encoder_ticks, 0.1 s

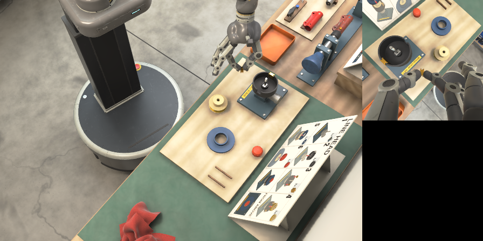R joints -101 81 -85 108 49 72 97, 515 305 135, 34 -25 -90, -51 -86 5, 4, tips 0 -16 176, 30 95 176, 0 11 178, -30 95 176. Torso joints 891. Camera 1171 -296 1477, -40 20 -89, 55 84 -5
903,2972,1079,3282,2608,2866,3157,4,0,-16,176,30,95,176,0,11,178,-30,95,176,891

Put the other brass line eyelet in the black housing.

878,2974,1076,3322,2668,2779,3081,0,0,-6,171,30,94,177,0,-6,170,-30,96,176,892
